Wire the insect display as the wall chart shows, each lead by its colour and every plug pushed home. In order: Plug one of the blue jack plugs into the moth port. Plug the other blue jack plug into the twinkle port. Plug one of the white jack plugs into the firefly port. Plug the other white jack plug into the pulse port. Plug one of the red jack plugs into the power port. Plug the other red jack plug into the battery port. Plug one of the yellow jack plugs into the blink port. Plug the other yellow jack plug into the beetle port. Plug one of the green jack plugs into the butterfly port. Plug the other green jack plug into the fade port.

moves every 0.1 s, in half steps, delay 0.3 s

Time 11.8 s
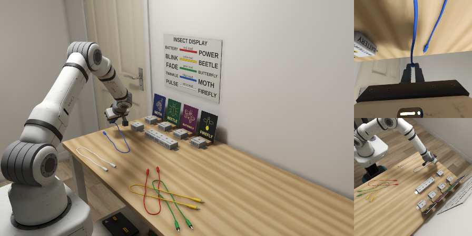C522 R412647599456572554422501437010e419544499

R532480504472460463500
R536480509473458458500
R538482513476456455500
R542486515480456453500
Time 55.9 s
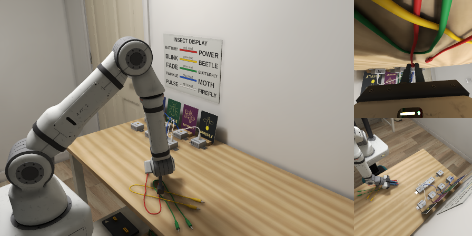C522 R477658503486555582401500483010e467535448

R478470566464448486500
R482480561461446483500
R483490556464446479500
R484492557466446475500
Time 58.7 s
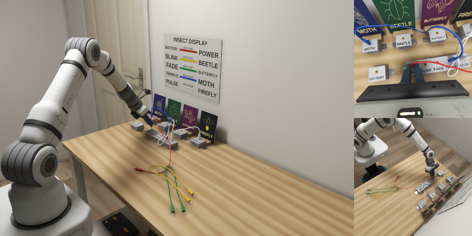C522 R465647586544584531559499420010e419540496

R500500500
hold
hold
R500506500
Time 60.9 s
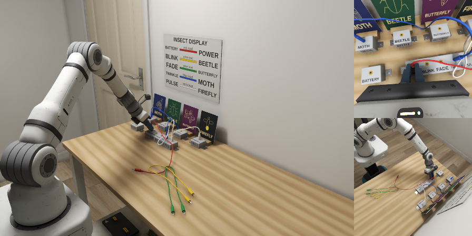C522 R466653586545583532559499419010e420544499

hold
R499500498498500501513
R499502498
hold
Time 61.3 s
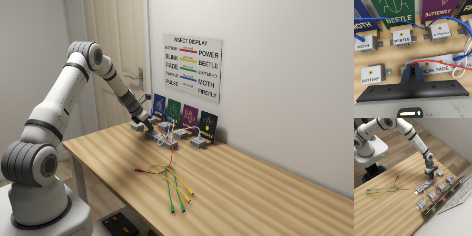C522 R466653586544584531559499420010e420544498

R500500500500500500500
hold
hold
R495488496
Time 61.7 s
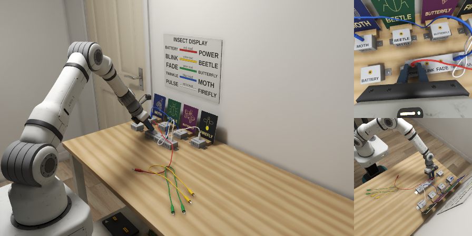C522 R465654586544584531559499420023e420544499

R490472490
R482450474498498501500
R478438457496494505500
R477440445491486511500
R482452439485478517540
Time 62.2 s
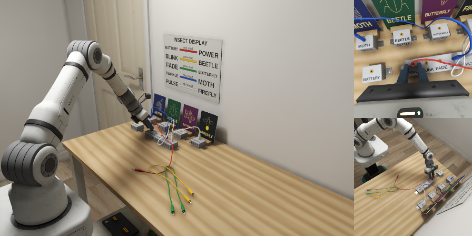C522 R465651585544584531559499420023e419542497

R487464439479474522540
R487470436475470524540
R487472431471464528540
R487472421466460528540
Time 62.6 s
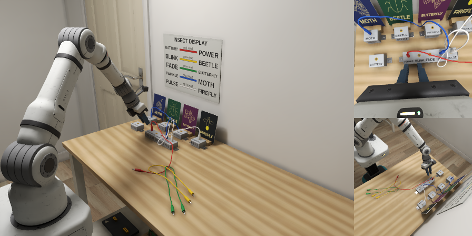C522 R460640575535589530566498425023e418530487

R489472413461456527540
R490470408457456525538
R493470405454456522500
R496468403455454519500
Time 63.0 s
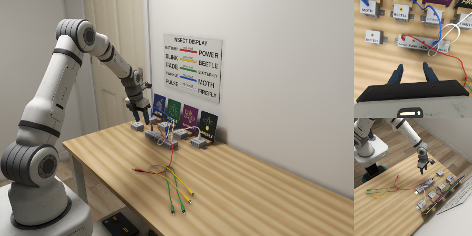C522 R458634560513598517582499443058e421524479

R498468402451454514500
R499466401451456510500
R501464400451458507500
R504462397456460504500
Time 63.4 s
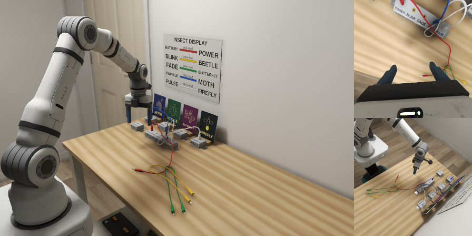C522 R456628541497599488596500472094e424523475

R503466403467472501500
R501470414480484499500
R502480440
R503490466
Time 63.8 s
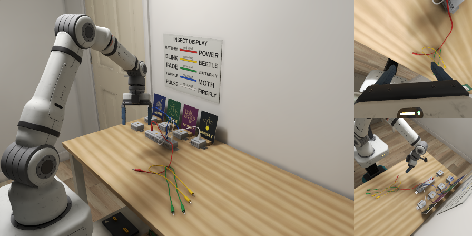C522 R457620521500590457600501502096e422521473

R501498487
hold
hold
hold
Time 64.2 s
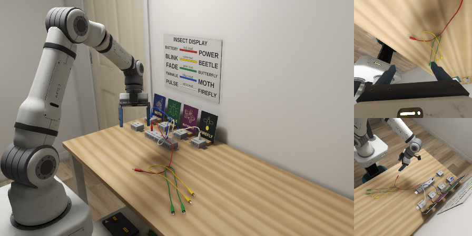C522 R457616508504586450600501509096e420516466

R505508497499502498460
R510514490497508499500
R513522484493528500500
R511524480488546501500
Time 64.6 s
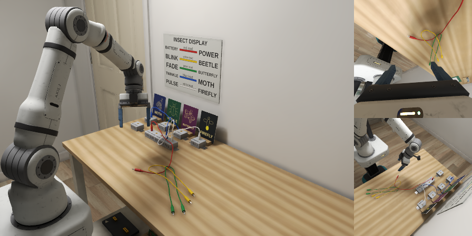C522 R457616508504586449600501509096e420516466

R509524482487560502500
R506520484486566505500
R504518485485570506500
R504518488486570507500
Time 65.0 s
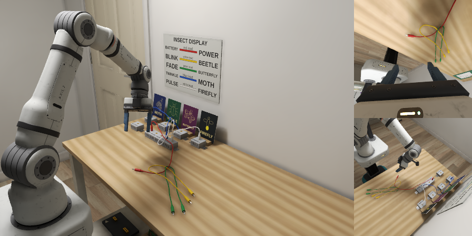C522 R459620505492583445599500486074e425519469

R503518491487568509500
R503518491488568511500
R504520492489568512500
R505520494490570514500
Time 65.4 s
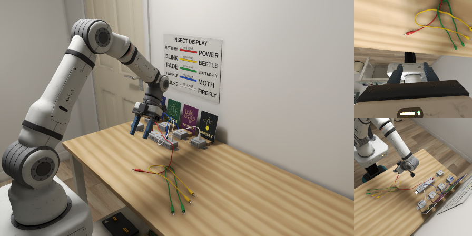C522 R460624502465577447584500446056e435525471

R507518495493570515500
R508518497496570515500
R508518497499568516500
R509520499499568516500
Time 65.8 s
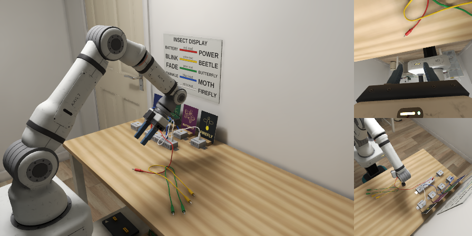C522 R461628500434568469543500410056e446529469

R512522499501568516500
R514526500503564515500
R514534495502546510500
R510540493502526506500
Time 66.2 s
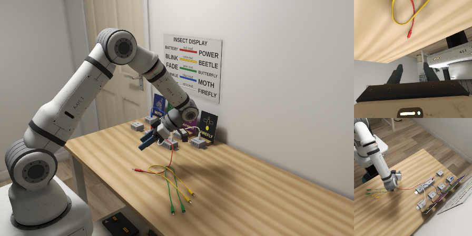C522 R463632500420560504495500400056e455531462

R504532495501512502500
R499520498
R497508499
hold
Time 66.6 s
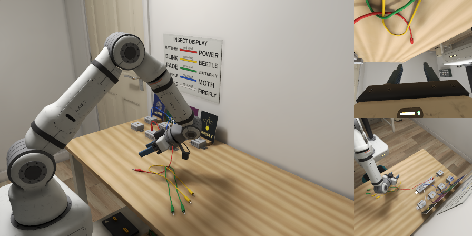C522 R465640499421554528467500406056e461533456

hold
hold
R494510502500500500471
R488522504
R478540508
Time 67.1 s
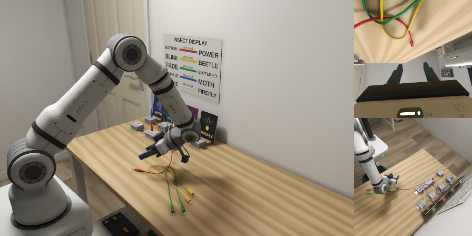C522 R465641499421554529466500406056e462534456

R474556508
R474564508500498500500
R477562506
R485552506
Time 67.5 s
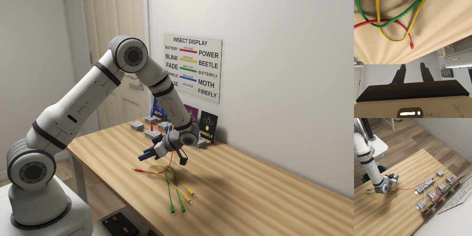C522 R463644500421554529466500406039e463536458

R490540502500500500473
R497524502
R498512501
hold
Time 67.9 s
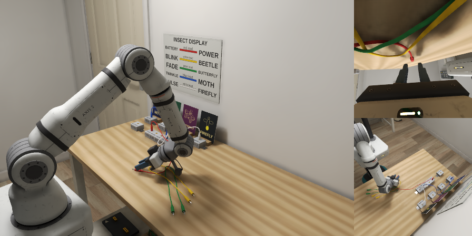C522 R458658501421554528467500406027e467543463

hold
hold
hold
hold
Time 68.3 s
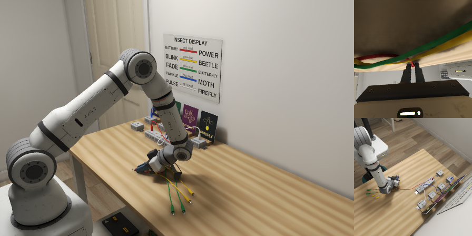C522 R457661502421554528467500406010e468546464

R499486498
R498468501499500498500
R496440515498498497500
R492424535497494492500
R487428565495486482500
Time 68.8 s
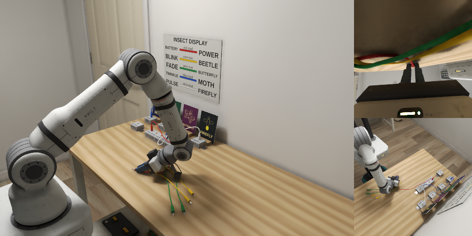C522 R457661502421554528467500406010e468545464

R484446589491476470500
R482468605489468456500
R483484609492462447500
R486490610497460443500
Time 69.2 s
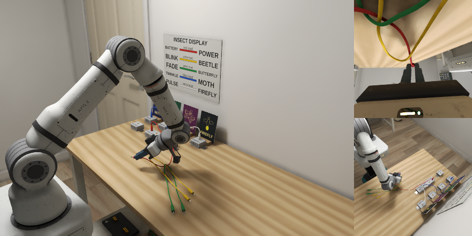C522 R456647508423560523471500404010e458535464

R487492611499460442500
R488492613503460442500
R489492614508460441500
R490490616512460443500
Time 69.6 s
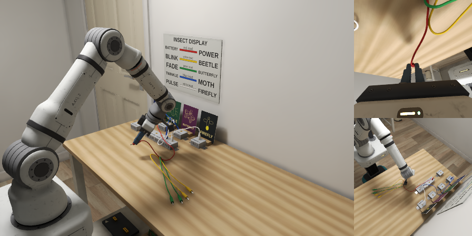C522 R453643527441581504494500400010e441531475

R490490619516460445500
R489490622520460445500
R489488622524460447500
R489484624528460449500
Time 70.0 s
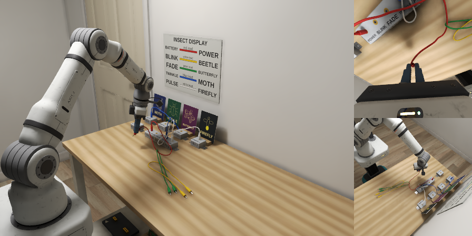C522 R450641554484599495526499403010e427532485

R487486626530460452500
R484492625529464458500
R484502621526470467500
R490522602518480477500
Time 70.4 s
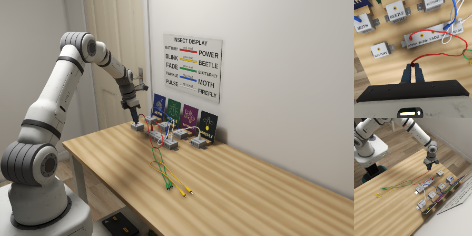C522 R448638579520597511552499414010e416536493

R496538578513488486500
R502544545
R504540519
R505528504
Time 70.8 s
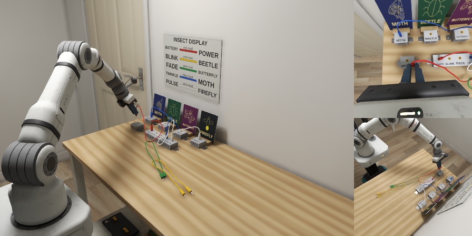C522 R444638604537586534569499427010e410545502

R504514499
R503506498
hold
hold
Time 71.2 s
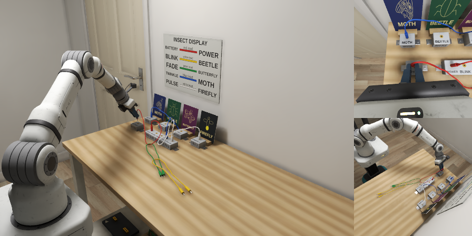C522 R444646610539584537570499429010e410553506

hold
R500500500
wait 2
R500506500
R502512499
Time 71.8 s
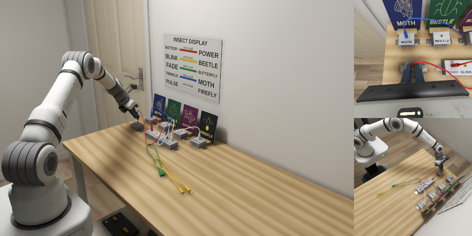C522 R445647610539584537570499429010e410553507

R502514499
R500512500
R500512500
R500512500
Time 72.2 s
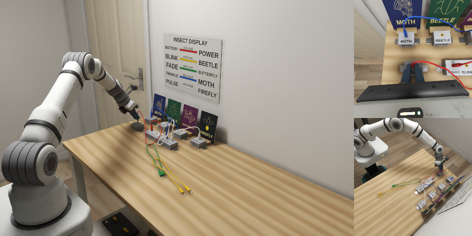C522 R445648610539584537570499429010e410554507

hold
hold
hold
R500512500
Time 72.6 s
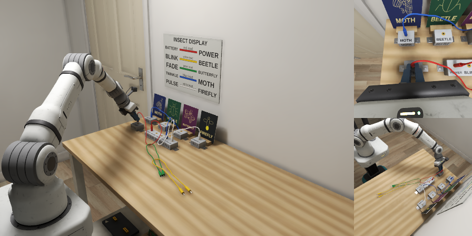C522 R445650610539584537570499429010e410555508

R500522500
R500534500
R500540500
R500540500
R500526500
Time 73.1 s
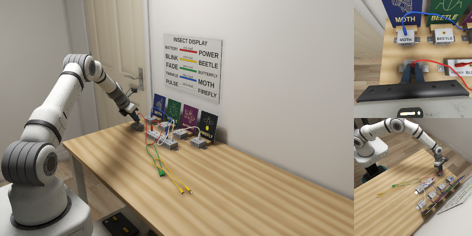C522 R445652610539584537570499429010e410556508

R499512498
R499500498
R499496498
hold
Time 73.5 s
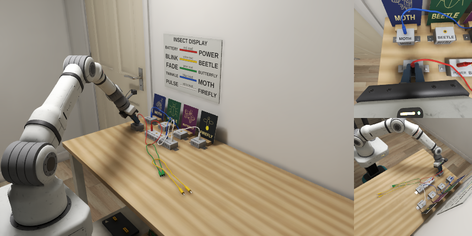C522 R445654610540583538570499429010e410558509

hold
R500496500500500500514
R500498500
hold
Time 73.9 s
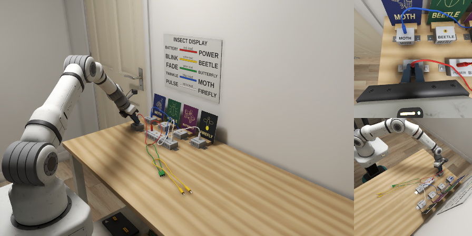C522 R445654610539584537570499429010e410557509

hold
hold
hold
R495486493
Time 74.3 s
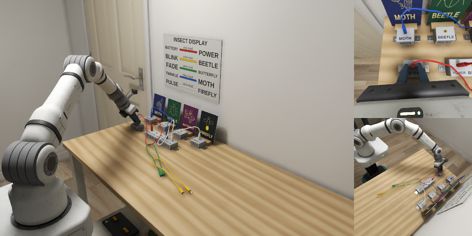C522 R445654610539584537570499429024e410557509

R493472486
R492450464
R498440438497500502532
R515446409490500510500
R532466388483500517500
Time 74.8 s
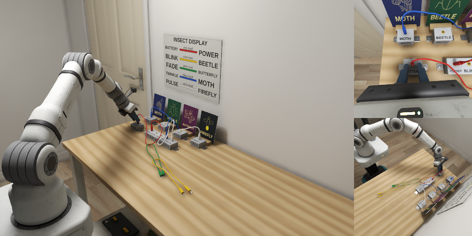C522 R444650608539584537570499429024e410554507

R544488377475500527500
R546498376468498532500
R546502376463490535500
R546502376461478535500
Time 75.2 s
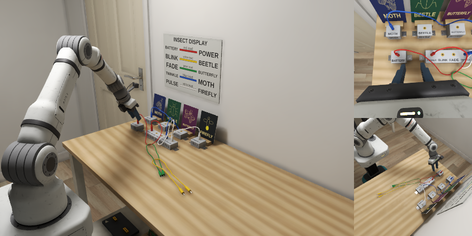C522 R448641589532590530570499429044e412539496

R547500378458466534500
R545500379457456532500
R546500380456452528500
R549500378455450524500
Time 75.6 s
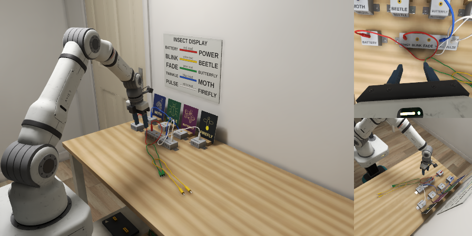C522 R457641564508599508578499437056e422532487

R552498379452448519500
R554496378450448515500
R555494379448448509500
R558494377447448505500
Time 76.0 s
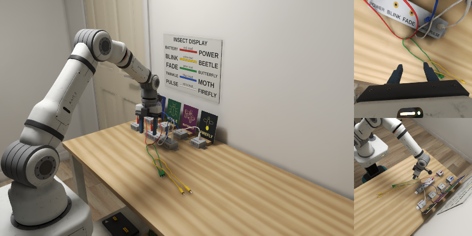C522 R467640540493597478594500466056e432533484

R561494380448448499500
R563492381449450496500
R565490382451450493500
R566490384456450489500
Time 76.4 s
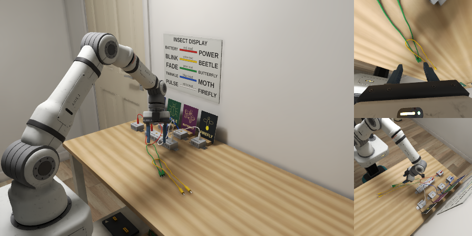C522 R478639515501583445600500502056e437535484

R564496388466456489500
R559502391476468490500
R551510409485480493500
R537518431
